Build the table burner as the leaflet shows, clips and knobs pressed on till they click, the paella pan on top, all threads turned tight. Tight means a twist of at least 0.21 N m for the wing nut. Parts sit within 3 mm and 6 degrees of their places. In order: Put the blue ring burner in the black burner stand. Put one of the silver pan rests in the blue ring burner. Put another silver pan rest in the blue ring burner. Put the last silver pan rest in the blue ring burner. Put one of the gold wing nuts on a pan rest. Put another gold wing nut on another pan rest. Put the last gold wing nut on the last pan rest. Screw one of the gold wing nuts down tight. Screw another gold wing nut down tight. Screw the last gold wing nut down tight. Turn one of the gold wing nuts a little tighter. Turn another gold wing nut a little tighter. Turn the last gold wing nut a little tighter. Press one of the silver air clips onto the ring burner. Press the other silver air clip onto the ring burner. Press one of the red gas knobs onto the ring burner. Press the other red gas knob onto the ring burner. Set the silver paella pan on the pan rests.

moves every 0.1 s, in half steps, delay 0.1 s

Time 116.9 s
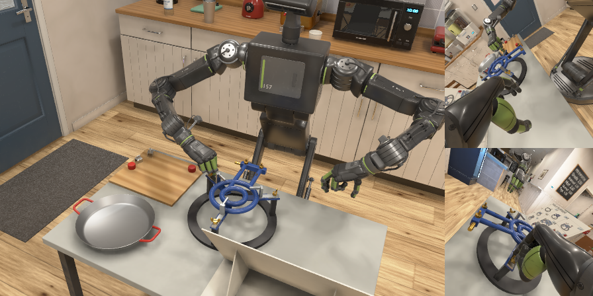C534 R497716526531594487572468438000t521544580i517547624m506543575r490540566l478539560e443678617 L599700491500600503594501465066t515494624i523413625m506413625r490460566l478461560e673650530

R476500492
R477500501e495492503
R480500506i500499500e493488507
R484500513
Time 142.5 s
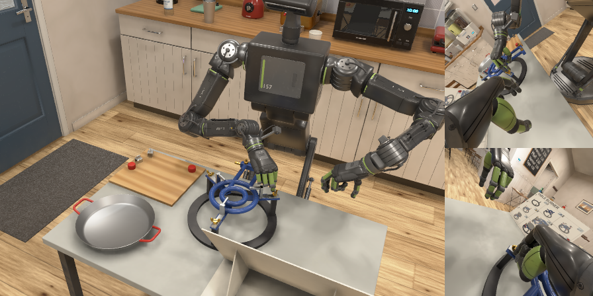C534 R547715508519594473531468410000t521544580i517548625m506543575r490540566l478539560e475701589 L599700491500600503594501465066t515494624i523413625m506413625r490460566l478461560e673650530

R519500497
R519500492
R516500487i500503501
R508500483
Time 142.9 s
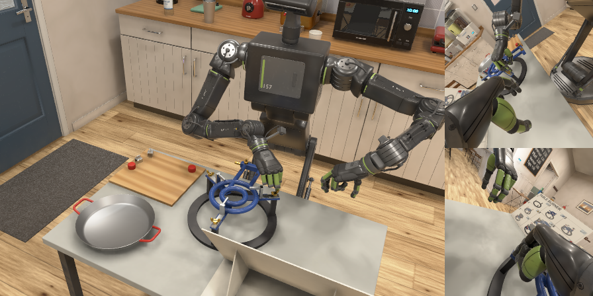C534 R552715506519594473531468410000t521544580i518545624m506543575r490540566l478539560e478702587 L599700491500600503594501465066t515494624i523413625m506413625r490460566l478461560e673650530

R504500481i499504501
R497498481
R491498482
R486498485
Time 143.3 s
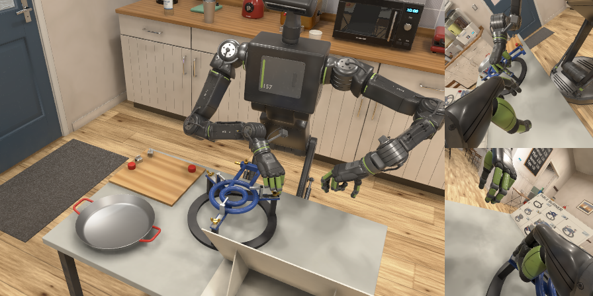C534 R553715503519594473531468410000t521544580i518544623m506543575r490540566l478539560e480701585 L599700491500600503594501465066t515494624i523413625m506413625r490460566l478461560e673650530

R480500487
R475500490i499505502
R472500497i499506502
R472502504i499506502
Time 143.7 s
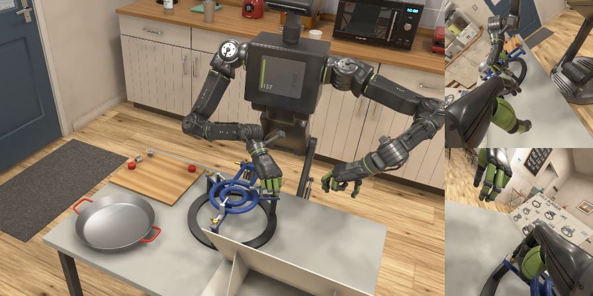C534 R550715500519594473531468411000t521544580i517547624m506543575r490540566l478539560e479700584 L599700491500600503594501465066t515494624i523413625m506413625r490460566l478461560e673650530

R475502509
R481502515
R488500518i500499500
R494500513i501496499
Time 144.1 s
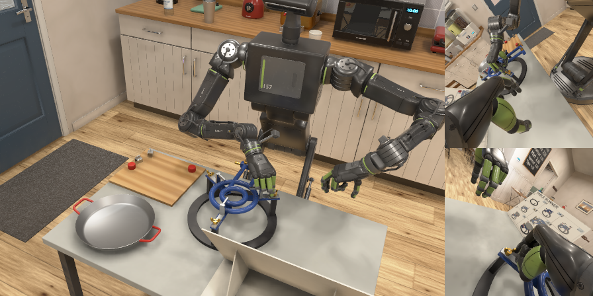C534 R545715502519594473531468410000t521544580i516555626m506543575r490540566l478539560e475699587 L599700491500600503594501465066t515494624i523413625m506413625r490460566l478461560e673650530

R498500508i501494498
Ri500497499
Ri500497499
R499500503i500501500
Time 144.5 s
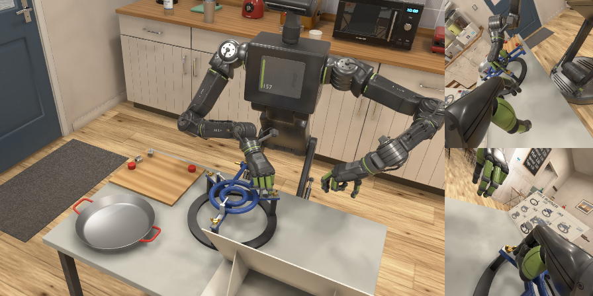C534 R545715503519594473531468410000t521544580i517547624m506543575r490541566l478539560e474700588 L599700491500600503594501465066t515494624i523413625m506413625r490460566l478461560e673650530

R499500510
R501500516
R506500520i500502501e496500505
R509500518i500502501
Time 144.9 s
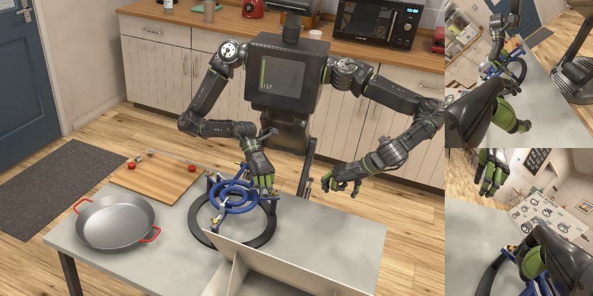C534 R545715505519594473531468410000t521544580i518546624m506543575r490541566l478539560e474700589 L599700491500600503594501465066t515494624i523413625m506413625r490460566l478461560e673650530

R513500513
R519500511
R520500506
R520500501
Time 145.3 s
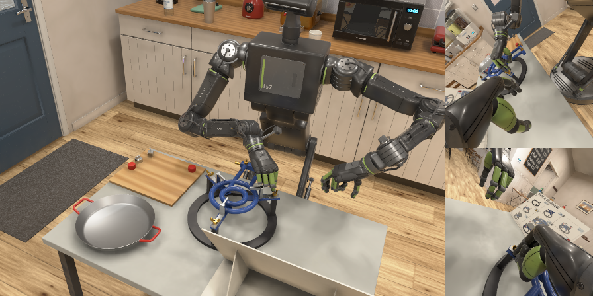C534 R548715508519594473531468410000t521544580i518548625m506543575r490541566l478539560e475701589 L599700491500600503594501465066t515494624i523413625m506413625r490460566l478461560e673650530

R518502495
R518500491i499502501
R513498484
R508500483i499504501
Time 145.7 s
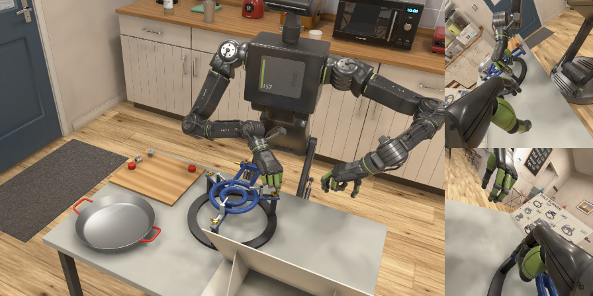C534 R552715507519594473531468410000t521544580i518545624m506543575r490541566l478539560e478702587 L599700491500600503594501465066t515494624i523413625m506413625r490460566l478461560e673650530

R502500482i499504501
R495500482
R488498482
R483498485
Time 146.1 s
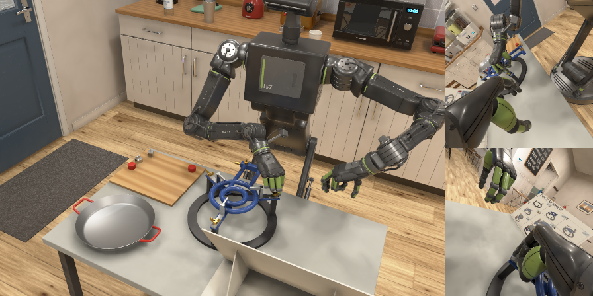C534 R553715502519594473531468410000t521543580i518544623m506543575r490541566l478539560e480701584 L599700491500600503594501465066t515494624i523413625m506413625r490460566l478461560e673650530

R476500489i499505502
R472500494i499506502
R471502500i499506502
R474502505i499505501
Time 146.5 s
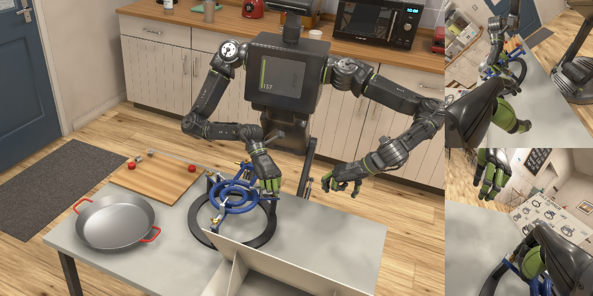C534 R550715500519594473531468411000t521544580i517548624m506543575r490541566l478539560e478700584 L599700491500600503594501465066t515494624i523413625m506413625r490460566l478461560e673650530

R477502513
R482502516
R490502521
R495502522
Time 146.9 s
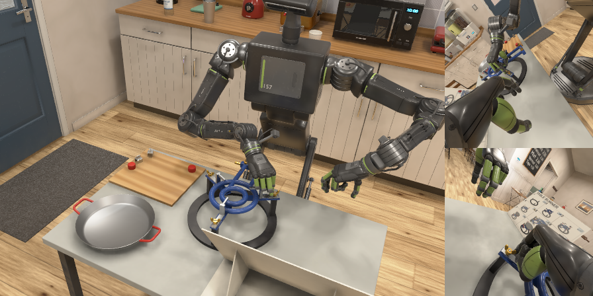C534 R545715502519594473531468411000t521544580i517551625m506543575r490541566l478539560e475699587 L599700491500600503594501465066t515494624i523413625m506413625r490460566l478461560e673650530

R500502522i499500500
R506502520r500499500
R512500518i500499500
R518500517i500497499
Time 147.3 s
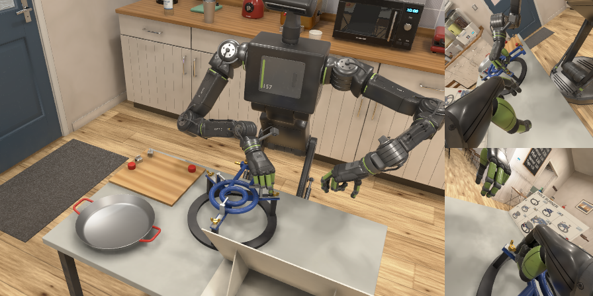C534 R545716506519594473531468410000t521544580i516553626m506543575r490540566l478539560e474700589 L599700491500600503594501465066t515494624i523413625m506413625r490460566l478461560e673650530

R524500511
R530500506
R534500501i500497499
R524498494i500499500
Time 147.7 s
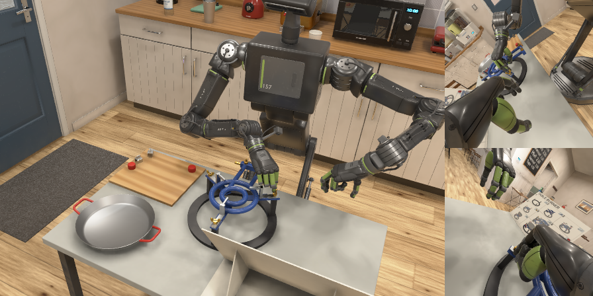C534 R549716508519594473531468410000t521544580i517548624m506543575r490540566l478539560e476702589 L599700491500600503594501465066t515494624i523413625m506413625r490460566l478461560e673650530

R518498488
R511498483
R505498482
R500498481
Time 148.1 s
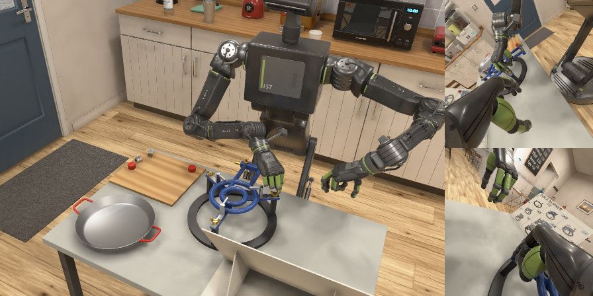C534 R553716505519594473531468410000t521544580i518544623m506543575r490540566l478539560e480702586 L599700491500600503594501465066t515494624i523413625m506413625r490460566l478461560e673650530

R492498481
R486498483i499504502
R481500486i499505502
R476500489i499506502
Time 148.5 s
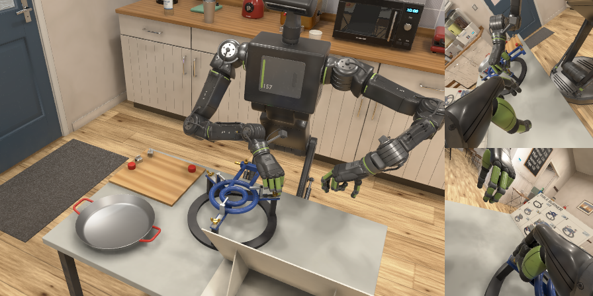C534 R552715502519594473531468411000t521544580i518545623m506543575r490540566l478539560e480701584 L599700491500600503594501465066t515494624i523413625m506413625r490460566l478461560e673650530

R472500494i499505502
R472500501
R475500509
R480500513i500499500e478494510
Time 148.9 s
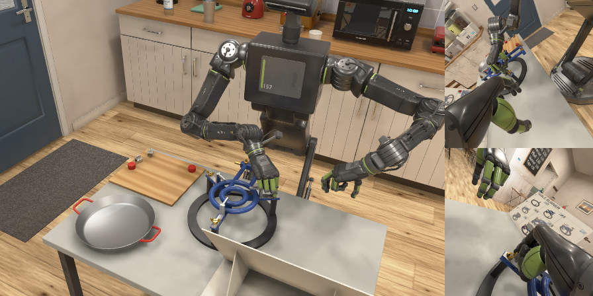C534 R547715501519594473531468411000t521544580i517551626m506543575r490540566l478539560e477700585 L599700491500600503594501465066t515494624i523413625m506413625r490460566l478461560e673650530

R485502517r500501500e480494510
R490502518i500497499e487500513
R495502515i500498499
Rr500500501
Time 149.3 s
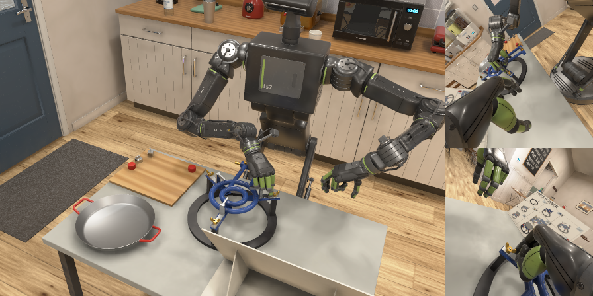C534 R545715503519594473531468410000t521544580i516553626m506543575r490541566l478539560e474699588 L599700491500600503594501465066t515494624i523413625m506413625r490460566l478461560e673650530

R498500504i500497499
Ri501495499
R499500503
R500500507
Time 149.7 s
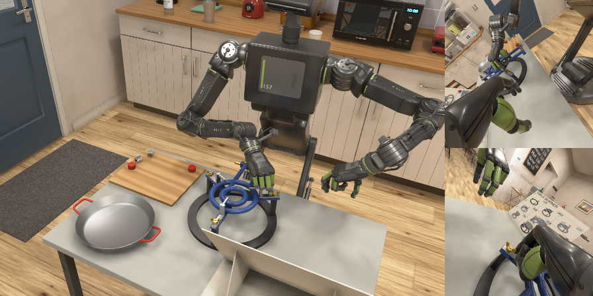C534 R544715504519594473531468410000t521544580i516553626m506543575r490541566l478539560e473699588 L599700491500600503594501465066t515494624i523413625m506413625r490460566l478461560e673650530

R502502511i501493498
R504502514i501492497
R506502513r500499500
R506500513i501494498
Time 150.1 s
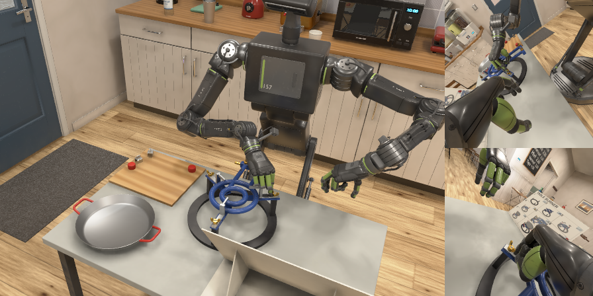C534 R545715505519594473531468410000t521544580i517549625m506543575r490541566l478539560e473700589 L599700491500600503594501465066t515494624i523413625m506413625r490460566l478461560e673650530

R508500512
R511500510
R514500507
R513498506r500501500
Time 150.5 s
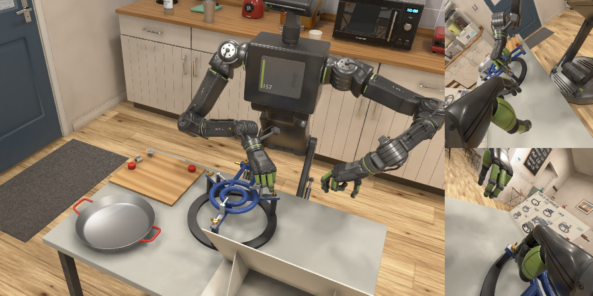C534 R547716507519594473531468410000t521544580i518545623m506543575r490540566l478539560e474701590 L599700491500600503594501465066t515494624i523413625m506413625r490460566l478461560e673650530

R512498504
R510500501i500499500
R512500500
R512500500i500501500
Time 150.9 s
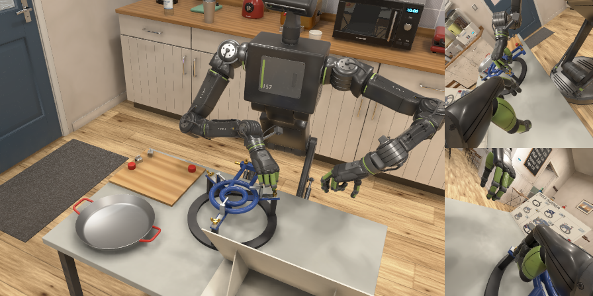C534 R549716508519594473531468410000t521544580i518544623m506543575r490540566l478539560e476701589 L599700491500600503594501465066t515494624i523413625m506413625r490460566l478461560e673650530

R512500497i500501500
R510498493i499503501
R507498493i499505502
R506498491i499506502
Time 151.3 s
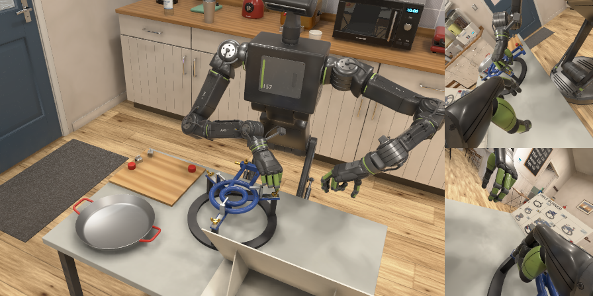C534 R552716507519594473531468410000t521543581i518543623m506543575r490541566l478539560e478702588 L599700491500600503594501465066t515494624i523413625m506413625r490460566l478461560e673650530

R505498490
R502500489i499504501
R501500490i499503501
R498500489i499507502
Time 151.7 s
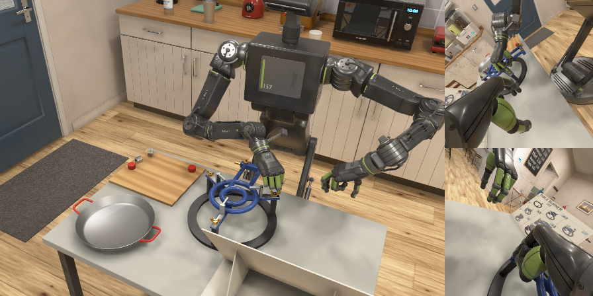C534 R553716505519594473531468410000t521543580i518544623m506543575r490541566l478539560e480702586 L599700491500600503594501465066t515494624i523413625m506413625r490460566l478461560e673650530

R497500488
R494500487i498508503
R491500489i498508503
R487500492i499506502
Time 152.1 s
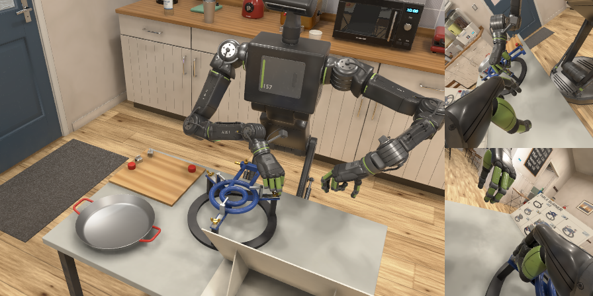C534 R552715502519594473531468411000t521543580i518545624m506543575r490541566l478539560e480701584 L599700491500600503594501465066t515494624i523413625m506413625r490460566l478461560e673650530

R486500493i499505501
R485500495
R483500497
R484500498
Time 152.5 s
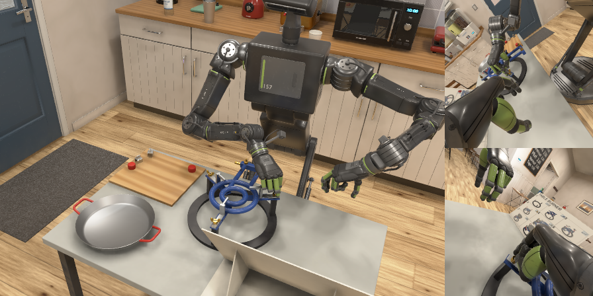C534 R550715501519594473531468411000t521544580i517548625m506543575r490541566l478539560e479700584 L599700491500600503594501465066t515494624i523413625m506413625r490460566l478461560e673650530

R484500501i499505501
R484502501
R483502504
R484502505i499504501
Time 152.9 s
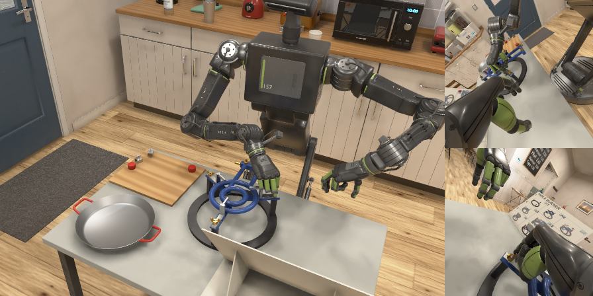C534 R548715500519594473531468411000t521544580i517549625m506543575r490541566l478539560e477700585 L599700491500600503594501465066t515494624i523413625m506413625r490460566l478461560e673650530

R487502509
R488502510
R489502512i500501500
R492502513i500499500r500499500
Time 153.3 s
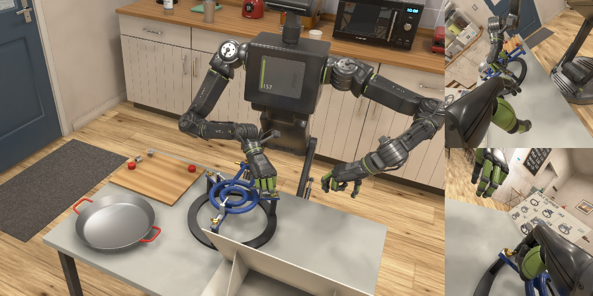C534 R546715501519594473531468411000t521544580i516552626m506543575r490541566l478539560e475699586 L599700491500600503594501465066t515494624i523413625m506413625r490460566l478461560e673650530

R494500513
R495500515i500498499
R497502514
R500502514i500498499
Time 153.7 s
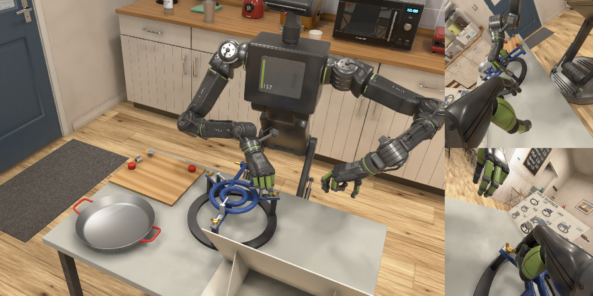C534 R544715504519594473531468410000t521544580i516553626m506543575r490540566l478539560e474700588 L599700491500600503594501465066t515494624i523413625m506413625r490460566l478461560e673650530

R503500515i500496499
R506500513i501495499
R509500511i501494498
R510500512
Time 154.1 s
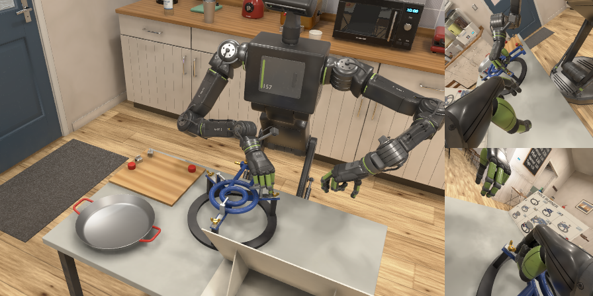C534 R545715506519594473531468410000t521544580i516553626m506543575r490540566l478539560e474700589 L599700491500600503594501465066t515494624i523413625m506413625r490460566l478461560e673650530

R511500510i501494498
R513500508i502490496r500501500
R514498507i501493498
R515498505i500498499
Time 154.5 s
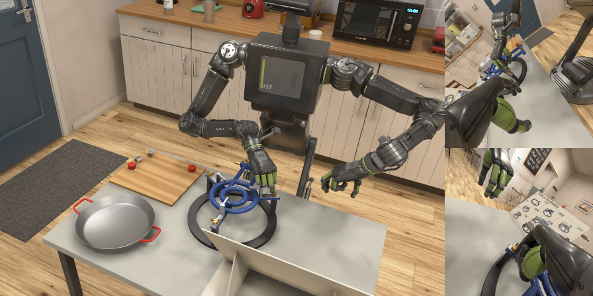C534 R547716507519594473531468410000t521544580i518546623m506543575r490540566l478539560e475701590 L599700491500600503594501465066t515494624i523413625m506413625r490460566l478461560e673650530

R513498501i500499500
R512500500
R513498498i500498499
R512498497i500499500
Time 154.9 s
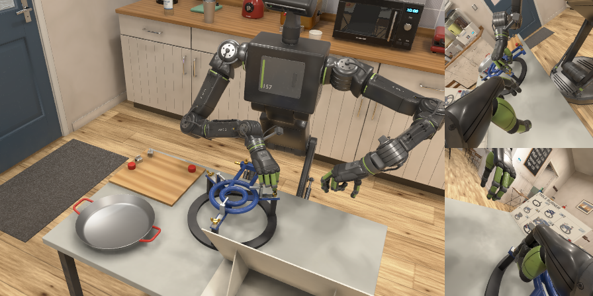C534 R549716507519594473531468410000t521544580i518544623m506543575r490541566l478539560e477702589 L599700491500600503594501465066t515494624i523413625m506413625r490460566l478461560e673650530

R511498495i500501501
R507500493
R506500491i499503501
R505500490i499505502
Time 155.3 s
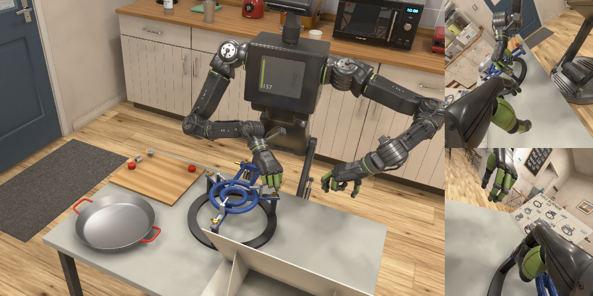C534 R552715506519594473531468410000t521544580i519540622m506543575r490541566l478539560e479702588 L599700491500600503594501465066t515494624i523413625m506413625r490460566l478461560e673650530

R504500488i498507503
R501500487i498508503
R498500487i498508503
R498500501500500500500i498509503
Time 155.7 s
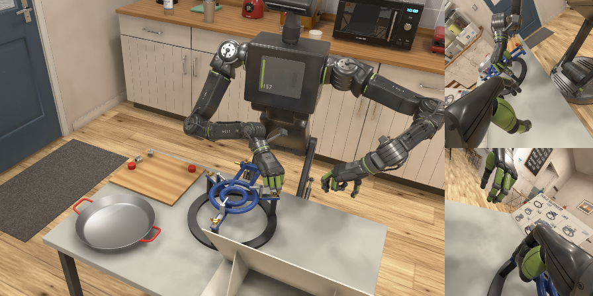C534 R553716504519594473531468410000t521543580i518541622m506543575r490541566l478539560e480702586 L599700491500600503594501465066t515494624i523413625m506413625r490460566l478461560e673650530

hold
Ri498509503
Ri498509503
hold
R499500498i498511503
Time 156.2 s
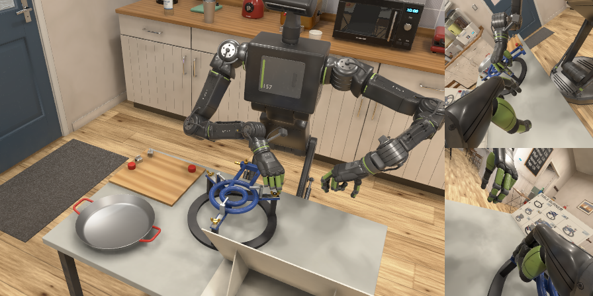C534 R553716505519595474531469410000t521544580i518545623m506543575r490541566l478539560e480702586 L599700491500600503594501465066t515494624i523413625m506413625r490460566l478461560e673650530

Ri498512503
R501488497
R498474497
R485452488498498501500i498512503
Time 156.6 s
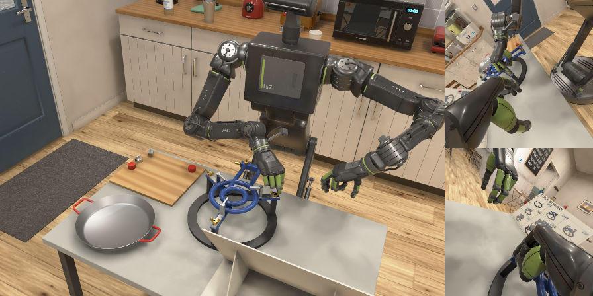C534 R553715505519595474531469410000t521544580i517546624m506543575r490541566l478539560e480702586 L599700491500600503594501465066t515494624i523413625m506413625r490460566l478461560e673650530

R469436478498494501500
R442440459500488500500i499504501
R416454440500482500500i500497499
R402466430500480500500i501495499
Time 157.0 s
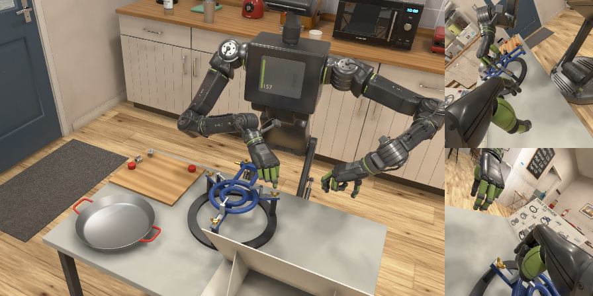C534 R544703498520595475537469413000t521544580i516552626m506543575r490541566l478539560e475695580 L599700491500600503594501465066t515494624i523413625m506413625r490460566l478461560e673650530

R397476426500480500500
R397486426497478499500
R396492425497478499500
R397502426499480498500
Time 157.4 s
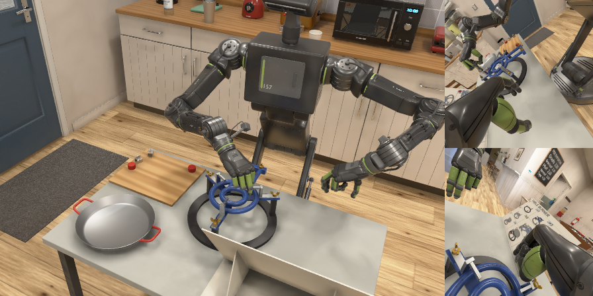C534 R522699482524595478551468420000t521544580i517548625m506543575r490541566l478539560e464682576 L599700491500600503594501465066t515494624i523413625m506413625r490460566l478461560e673650530

R401510429500480500500
R413524437498482501500
R427534447498484501500
R452538467498490501500
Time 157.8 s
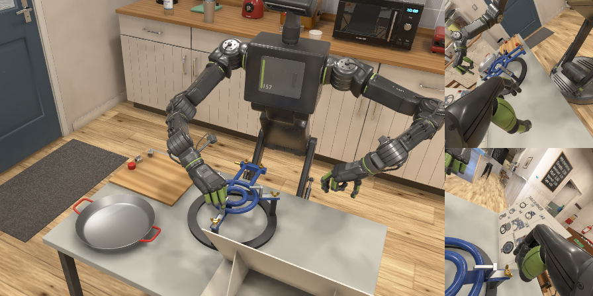C534 R502702467528594482561468428000t521544580i517548625m506543575r490541566l478539560e467673567 L599700491500600503594501465066t515494624i523413625m506413625r490460566l478461560e673650530

R477534486
R491524497
R496512501
hold
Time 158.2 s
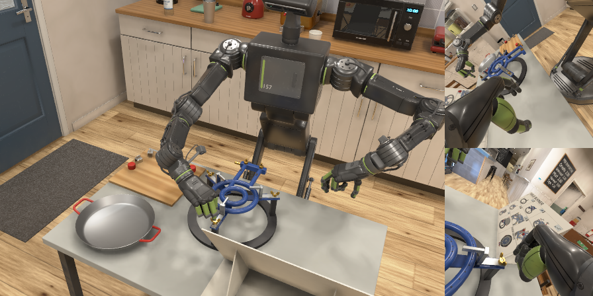C534 R498708464528594482564468430000t521544580i517548625m506543575r490541566l478539560e472671561 L599700491500600503594501465066t515494624i523413625m506413625r490460566l478461560e673650530

hold
R501502504
R500514507
R498528508502498499500
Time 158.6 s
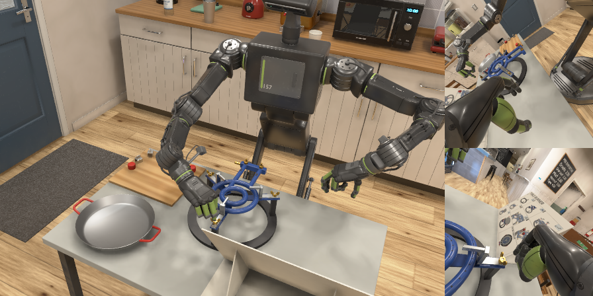C534 R498709464528594482564468430000t521544580i517548625m506543575r490541566l478539560e472671561 L599700491500600503594501465066t515494624i523413625m506413625r490460566l478461560e673650530

R497534507
R499528506
R494516509
R487506513
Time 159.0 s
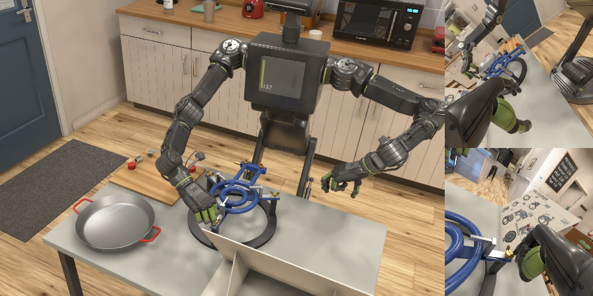C534 R497715465528594483564468430000t521544580i517548625m506543575r490541566l478539560e474673562 L599700491500600503594501465066t515494624i523413625m506413625r490460566l478461560e673650530

R485500517
R490498518
R494500520
R500500522i500498500
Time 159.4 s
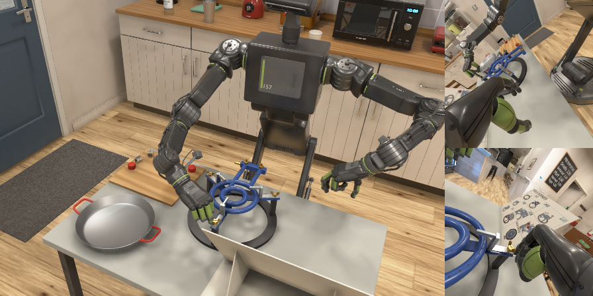C534 R495715468528594483564468430000t521544580i517550625m506543575r490541566l478539560e471675565 L599700491500600503594501465066t515494624i523413625m506413625r490460566l478461560e673650530

R507500522i500498499
R513500520
R516502518i500498499
R520500513
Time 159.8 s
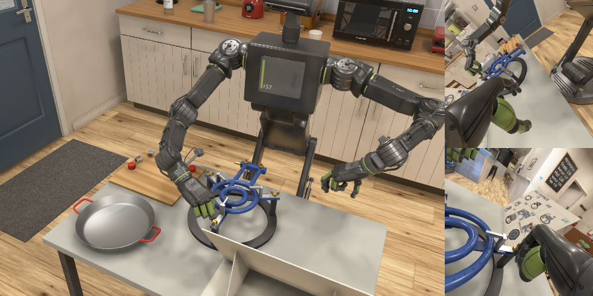C534 R496716472528594483564468430000t521544580i518546624m506543575r490541566l478539560e468678569 L599700491500600503594501465066t515494624i523413625m506413625r490460566l478461560e673650530

R523500506i500501500
R523500502
R520498494i499505502
R517498489
